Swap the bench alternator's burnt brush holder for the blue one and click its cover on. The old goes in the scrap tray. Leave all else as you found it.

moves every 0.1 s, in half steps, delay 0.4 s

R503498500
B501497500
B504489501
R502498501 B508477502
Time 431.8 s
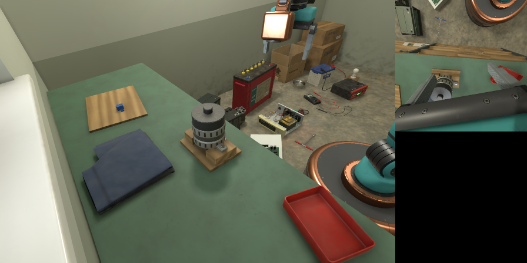C540 R567565416500600500580500439110

B512465503
B516455504
B519447505
B521440505
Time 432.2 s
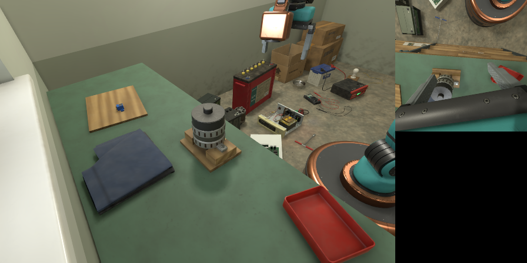C540 R564565416500600500580500440110

B522435505
B523433506
B524434506
B523437505
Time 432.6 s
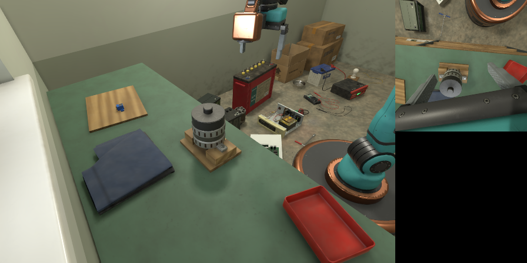C540 R548565420500600500580500440110

B521441505
B518448505
B515457504
B511467502
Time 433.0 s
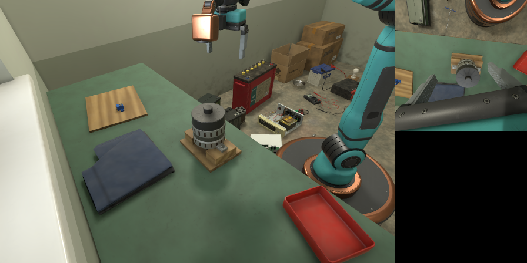C540 R518565427500600500581500442110

B507479501
hold
hold
R504496501
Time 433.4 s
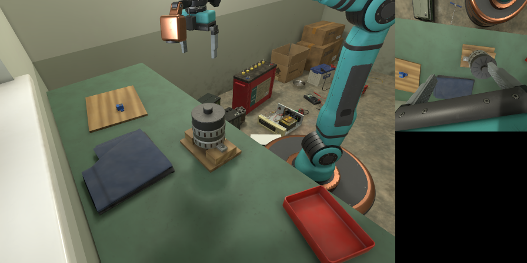C540 R498565431500600500582500443110

hold
hold
hold
hold
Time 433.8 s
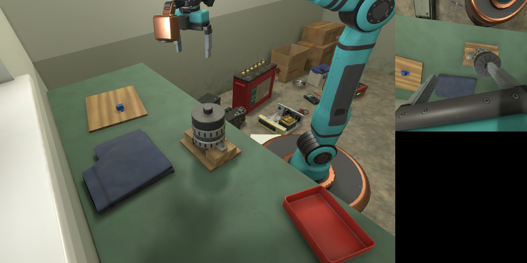C540 R495565432500600500582500443110

R512512477500508500487
R519530450500516500465
R530552418500526500500
R535562401500532500460
R539568392499534502460
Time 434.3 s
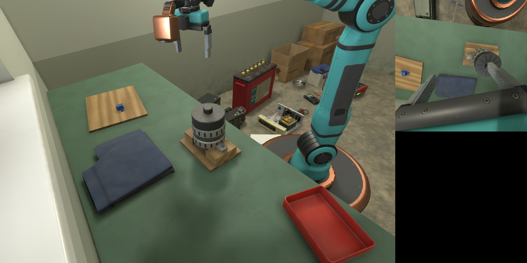C540 R495565432500600500582500443110

R538566394499534502500
R533556410499528502500
R527540433499522502500
R515524462
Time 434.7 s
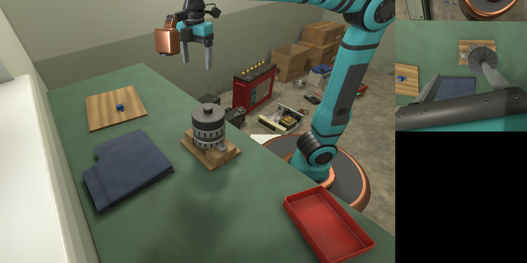C540 R498571423500600500575500434089

hold
R504500495498502499500
R503496500
hold
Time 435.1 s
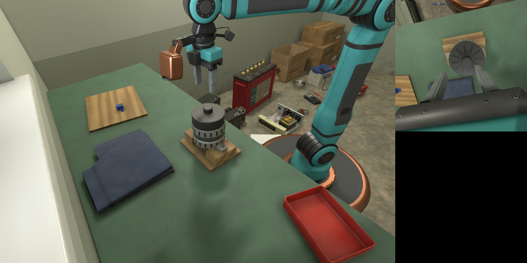C540 R504584404500600501560501420060

R502502501
R503518500
R502538497
R502560497
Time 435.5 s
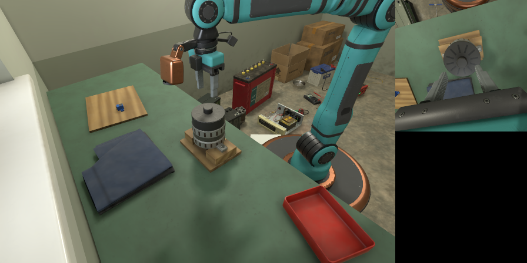C540 R505585402500600500558500419060

R502572497
R504568498
R504554498
R503536500
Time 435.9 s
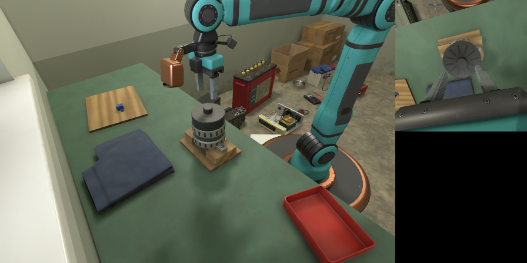C540 R505588401500600500558500419060

R502524501
hold
hold
hold
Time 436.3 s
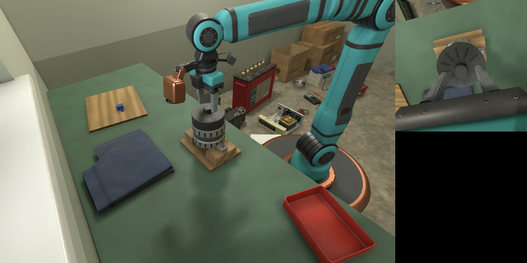C540 R505599401501600500558500419060

R503498500500500500460
R503498500500500500460
R503498500500500500460
R504496501500500503468
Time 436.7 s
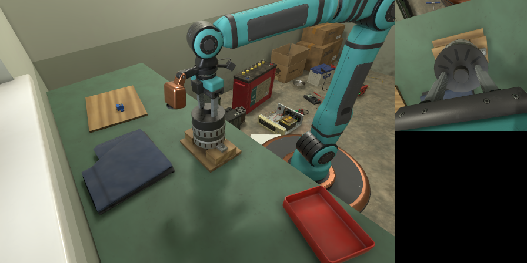C540 R505603401500600500558500419060

hold
hold
R504496501500500500500
hold
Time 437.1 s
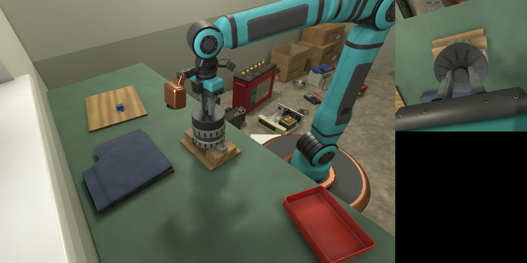C540 R505603401500600500558500419031

hold
hold
R504488501
R504480501
hold
R502488501
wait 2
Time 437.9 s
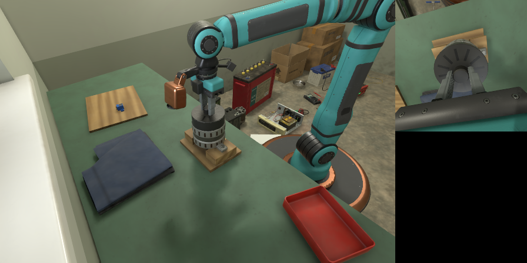C540 R505603401500600500558500419031

hold
hold
hold
R504496501
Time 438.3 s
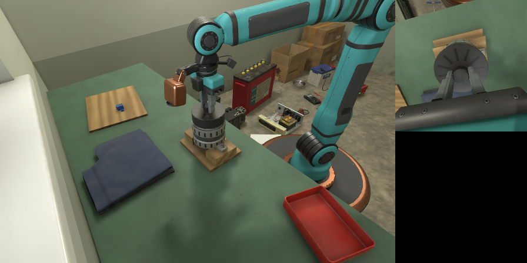C540 R505601401500600500558500419031

R504494501
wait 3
R504472501
R504448501
R502424504
R497418510
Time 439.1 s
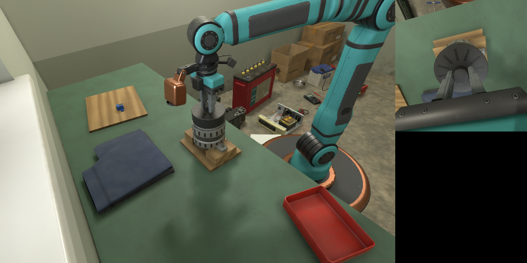C540 R505601401500600500558500419031

R481426536
R469440564
R453466592
R446492604
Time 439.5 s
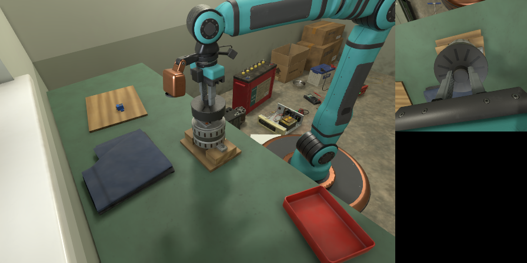C540 R505592401500600500558500419031

R446520609
R448544606
R453566595
R459582584
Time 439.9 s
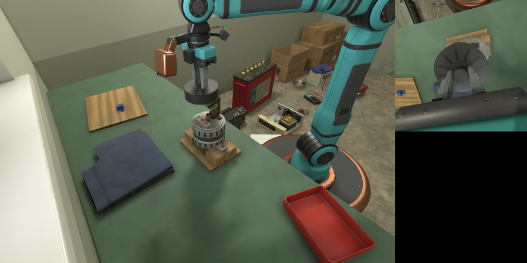C540 R499583412500600499558499419031

R465598571
R472606559
R479614546
R484620535
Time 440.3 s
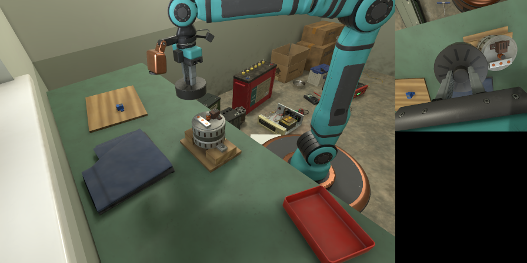C540 R489591430500600499558499418031

R490622525
R494618515
R499600509
R501578506
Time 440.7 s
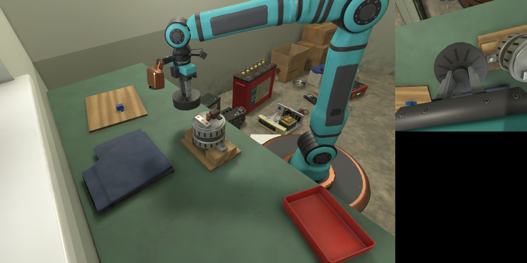C540 R484610440500600500558500419031

R503554502
R502536501
R503518500
hold
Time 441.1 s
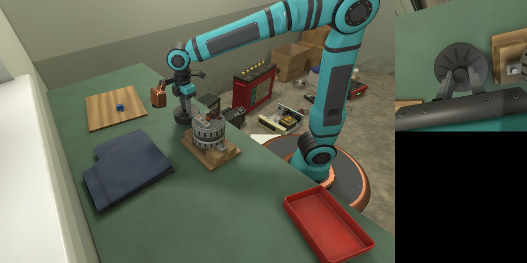C540 R482631443500600500558500419031

hold
hold
R502498501500500500517
R502496501
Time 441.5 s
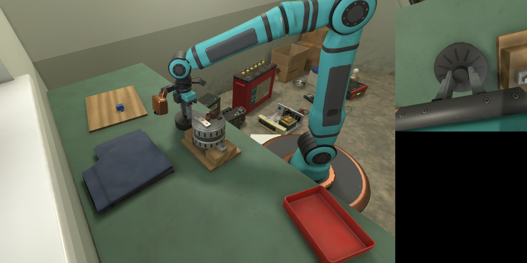C540 R482637443500600500558500419031

hold
hold
hold
hold
hold
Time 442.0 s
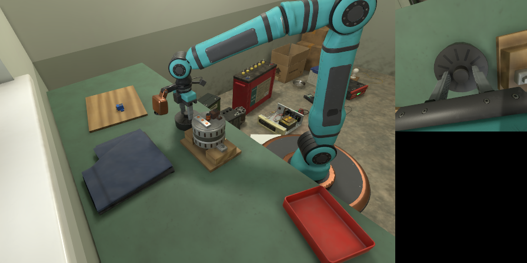C540 R482637443500600500558500419048

hold
R503468500
R504436498
R509396491
R514378481
R526372464
R536378447
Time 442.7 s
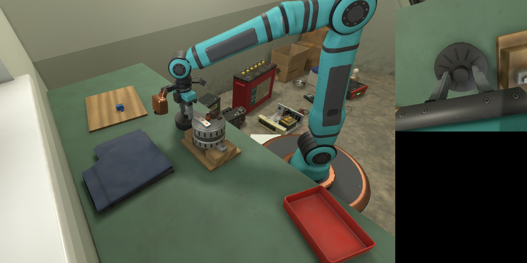C540 R482637443500600500558500419048

R550392428
R560406415
R566424402
R571440396
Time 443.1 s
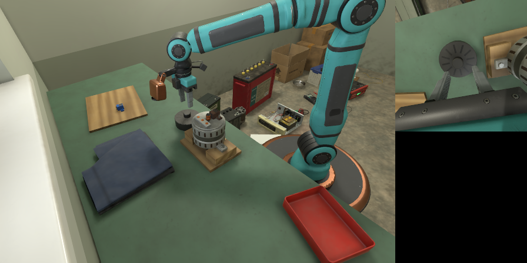C540 R484617440500600500558500419048

R574460391
R573476393
R563494410
R545508434
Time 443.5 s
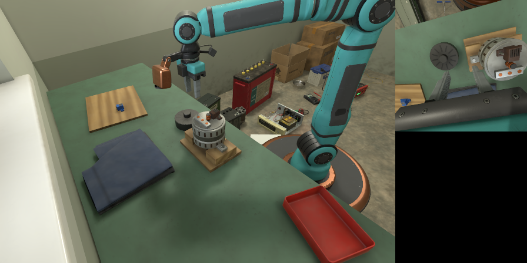C540 R494600426500600500558500419048

R526512464
hold
R505500496
hold
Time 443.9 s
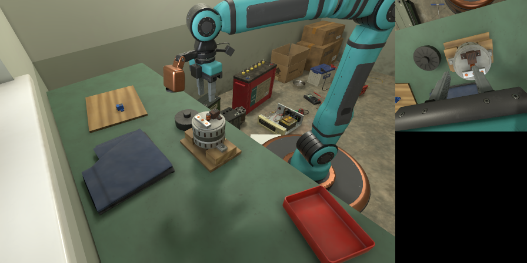C540 R506595408500600501558501419048

hold
R502520501
R503542502
R503558502
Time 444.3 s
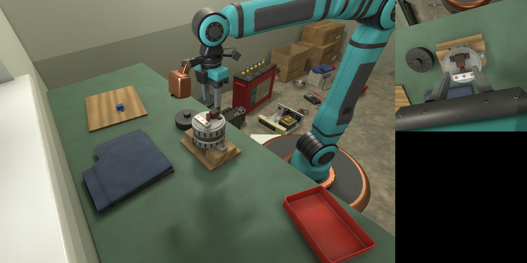C540 R509596403500600500558500419048

R503554502
R503542500
R503528500
R503514500
hold
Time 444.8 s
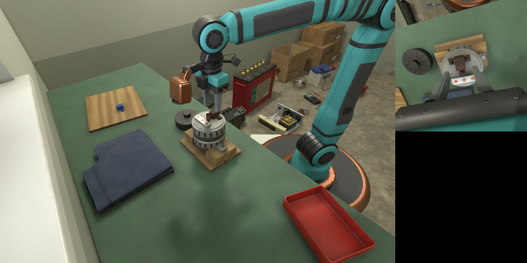C540 R509602403500600500558500419048

hold
R502498501500500500460
R502498501500500500460
R502498501500500500467
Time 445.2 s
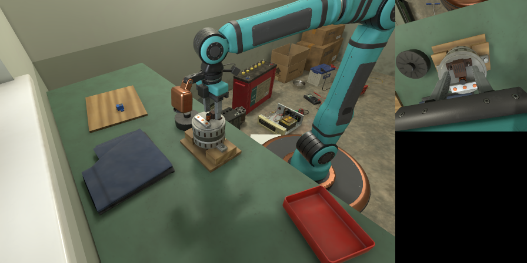C540 R509609403500600500558500419048

hold
hold
hold
R503478500
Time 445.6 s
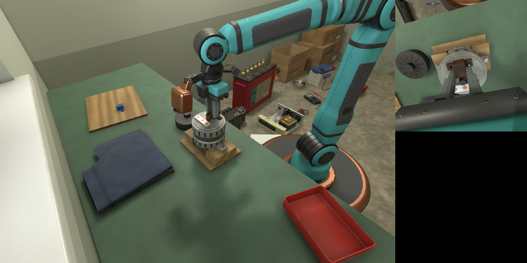C540 R509609403500600500558500419023

R503458500
R506440499
R509436494
R526442472
R543452447
R565474421
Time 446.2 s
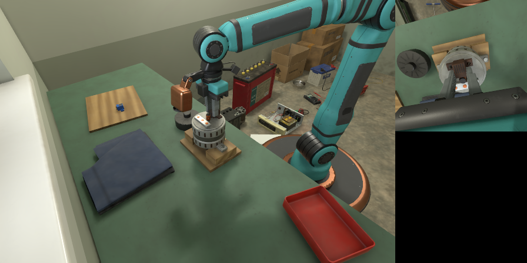C540 R509606403500600500558500419023

R577494408499502502500
R583514400
R584524398500504500500
R583532400498504499500
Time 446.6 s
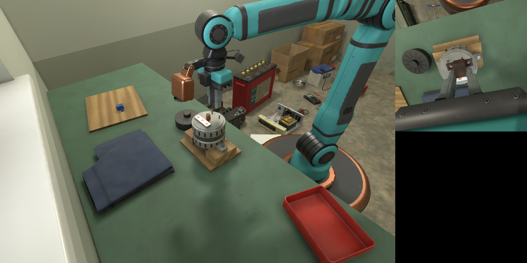C540 R512597399500600500558500419023

R582538401498504499500
R581544403
R581546403498504499500
R581548403498504499500
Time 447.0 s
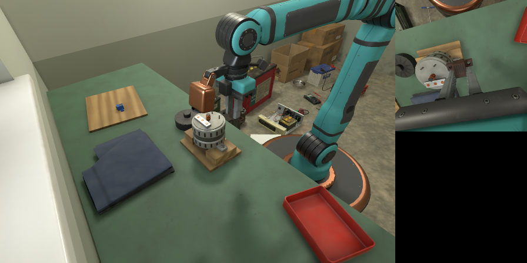C540 R525597383499600501557501418023

R578550403498506499500
R578552403
R577556405497504500500
R577558408497504500500
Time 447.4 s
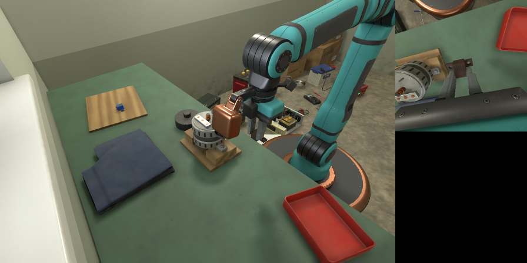C540 R539605365500600501555501417023

R576560409
R574564408498504499500
R573568410
R571572413
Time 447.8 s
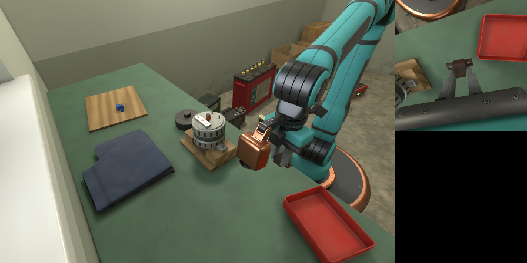C540 R551613350500600501553501415023

R565576421498502499500
R549572439
R534566460
R517550483
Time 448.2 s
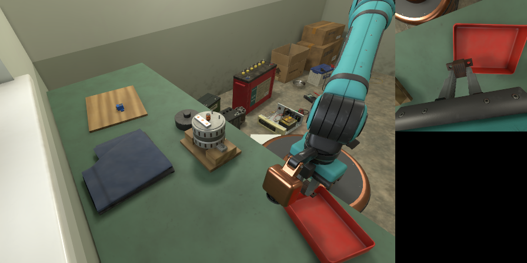C540 R566625332499600501551501414023

R508536493
hold
R502508501
hold
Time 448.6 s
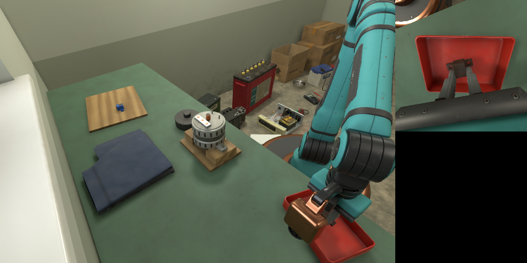C540 R575638320499600501551501414023

hold
R499498502500500500525
hold
hold
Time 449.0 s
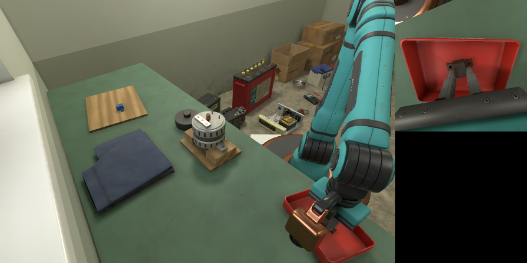C540 R576643319500600500551500414023

hold
hold
hold
hold
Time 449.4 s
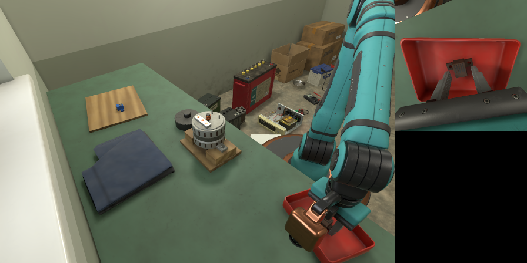C540 R576643319500600500550500414048

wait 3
R499498502
hold
hold
R500468503
R499438504
R489402512
R475386524
R453386540
R437394556
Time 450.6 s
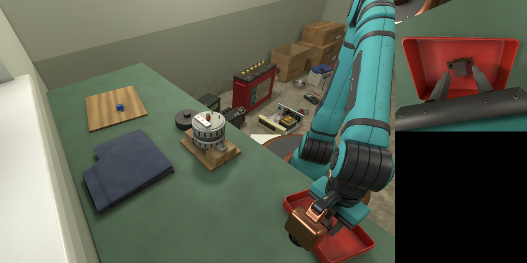C540 R576642319500600500550500414048

R423412568
R415426576
R407438583
R403446585502502501500
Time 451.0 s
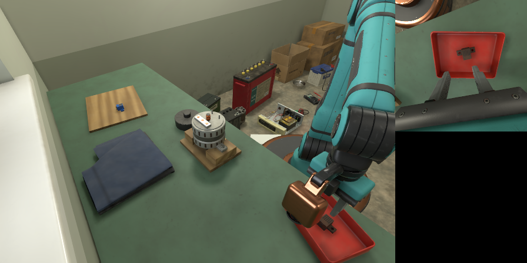C540 R571622324500600500551500414048

R399456587
R398462589502502501500
R397470591
R397472591502502501500
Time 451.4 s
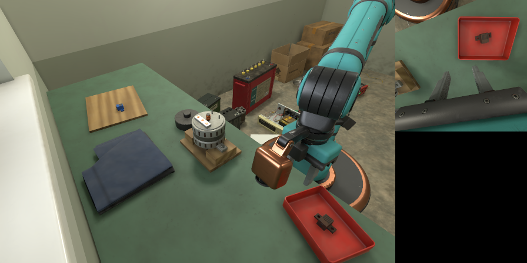C540 R555609337500600500550499414048

R397478591
R394480591
R396486592502502501500
R396488592
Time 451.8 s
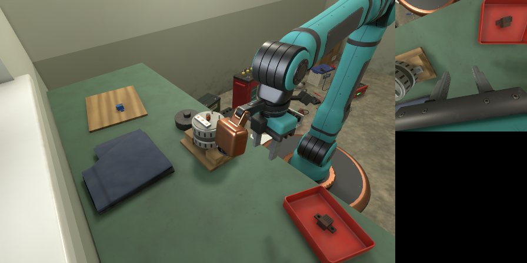C540 R538602352500600500549499413048

R396490592502502501500
R394490591
R394494591502502501500
R396496592
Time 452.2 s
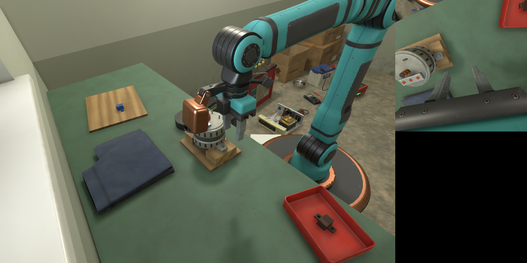C540 R519599368501600500548499412048

R396498592502502501500
R396500592502502501500
R394502591
R394504591502502501500
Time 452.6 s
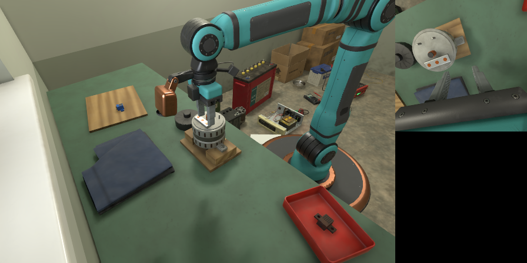C540 R503597381501600500548499412048

R396506592502502501500
R396508592502504501500
R396510592
R397512591
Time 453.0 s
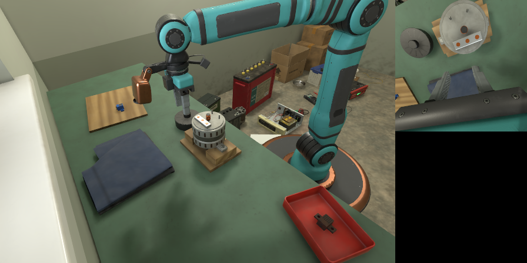C540 R482597399501600500546499411048

R397514591
R397514591502502501500
R397516591
R398518589
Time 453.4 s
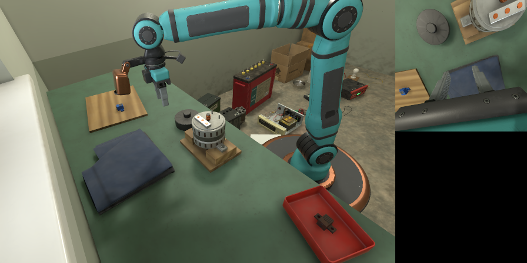C540 R463599415501600500545500411048

R400518590500502503500
R400520590
R400522590
R401526589500502500500
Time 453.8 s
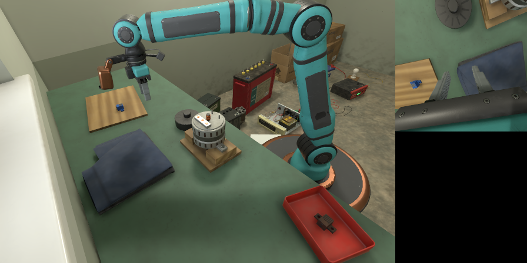C540 R445602431501600500544500410048

R400530586
R402534587
R403540585
R406546585
